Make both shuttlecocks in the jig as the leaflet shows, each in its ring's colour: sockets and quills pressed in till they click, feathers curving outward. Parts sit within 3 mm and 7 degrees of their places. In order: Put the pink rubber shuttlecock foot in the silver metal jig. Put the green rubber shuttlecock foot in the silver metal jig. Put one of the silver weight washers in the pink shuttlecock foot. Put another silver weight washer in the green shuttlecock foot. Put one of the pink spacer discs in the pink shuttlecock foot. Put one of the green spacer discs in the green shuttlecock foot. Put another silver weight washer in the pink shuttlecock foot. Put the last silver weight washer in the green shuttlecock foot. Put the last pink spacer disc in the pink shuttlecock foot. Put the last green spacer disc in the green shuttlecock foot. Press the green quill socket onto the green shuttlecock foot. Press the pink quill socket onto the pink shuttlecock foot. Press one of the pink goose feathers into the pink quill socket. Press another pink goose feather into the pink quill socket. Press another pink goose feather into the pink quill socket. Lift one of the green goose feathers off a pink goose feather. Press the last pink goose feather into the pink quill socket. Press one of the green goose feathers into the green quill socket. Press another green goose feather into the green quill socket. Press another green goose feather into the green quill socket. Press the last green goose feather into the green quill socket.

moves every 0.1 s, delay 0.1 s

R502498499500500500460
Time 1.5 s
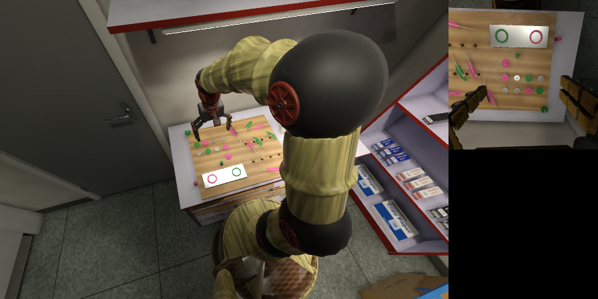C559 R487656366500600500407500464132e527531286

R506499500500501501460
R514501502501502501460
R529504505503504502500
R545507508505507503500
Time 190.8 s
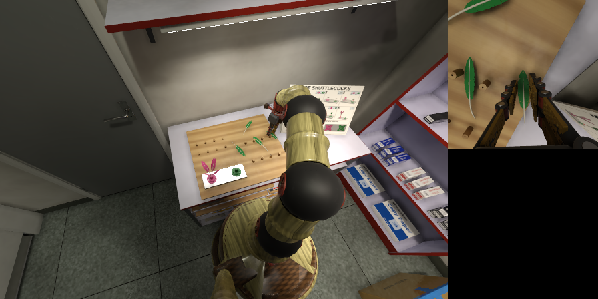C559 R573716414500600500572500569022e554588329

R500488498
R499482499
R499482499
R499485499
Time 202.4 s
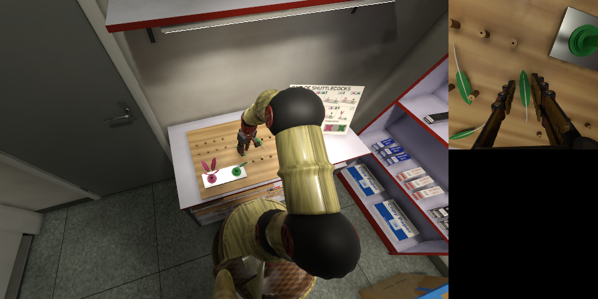C559 R528712377499600501419500441031e535564307

hold
R500499499
R499500499
hold
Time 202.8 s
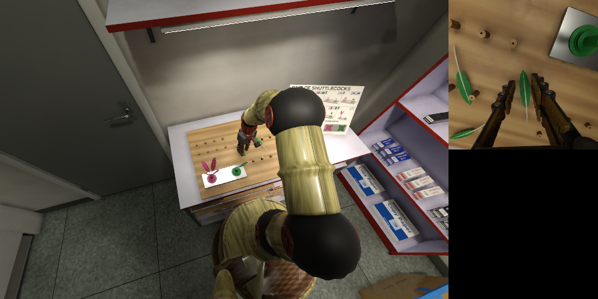C559 R528712378499600502419500441031e534564307

hold
hold
R500498499500500500483
hold
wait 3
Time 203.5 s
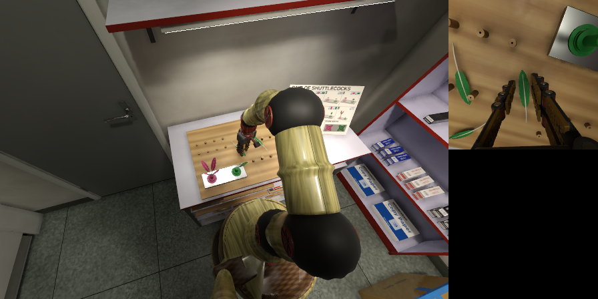C559 R527712377499600501419500441031e534564307

hold
hold
hold
R500499499501500500500
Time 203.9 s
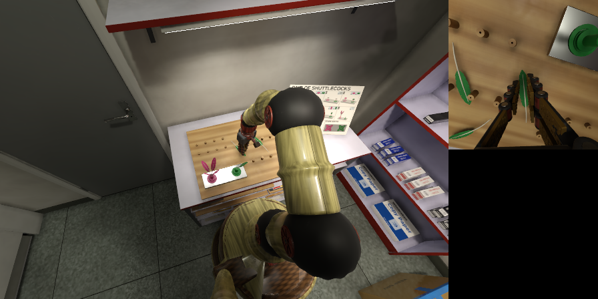C559 R527712377499600501419500441014e534564307

R498499502504500503500
R496499505508499506500
R497500505508499506500
R498501504507499505500
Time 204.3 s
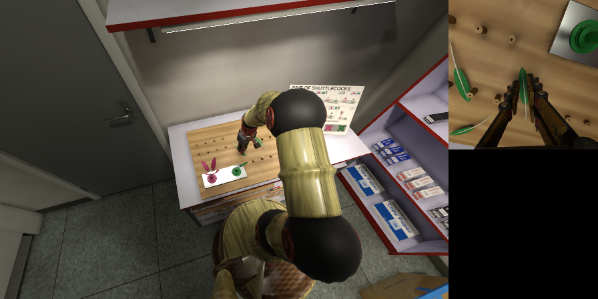C559 R526712379494599508420500440014e536564305

R498503503
R499503501
R500502499
R501501499
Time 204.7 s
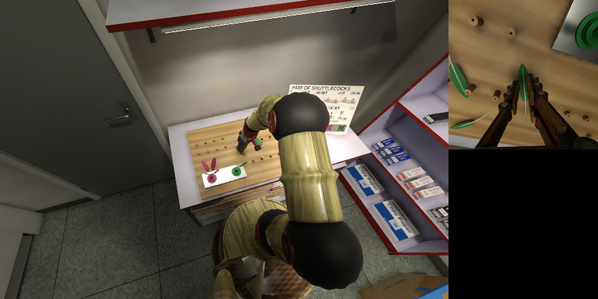C559 R525714380491599513420500440014e536565305

hold
hold
R500497499
R501496499500500500517
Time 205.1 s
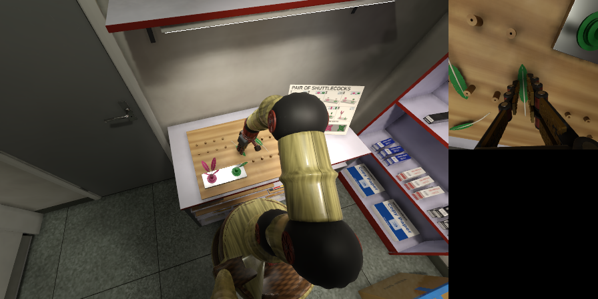C559 R526714380491599513420500440014e536565305

R503495495498500498500
R506493491495500496500
R508493489493500495500
R508494490493500495500
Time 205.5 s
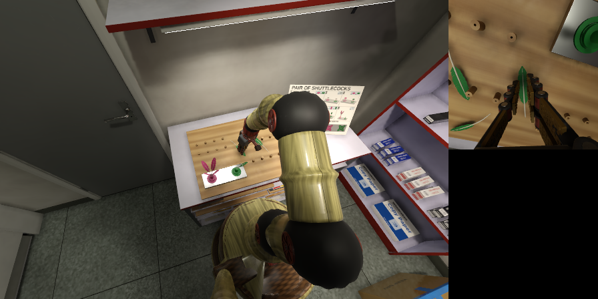C559 R527713378494599509420500440016e536564305

R505497493
hold
R501499498
hold
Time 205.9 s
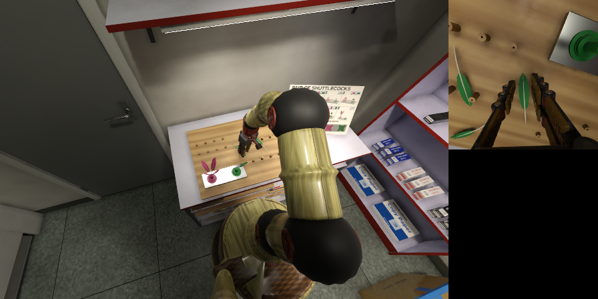C559 R529712376497600504420500440031e535563305

hold
hold
R500502499500499499500
R500505499
R500507499
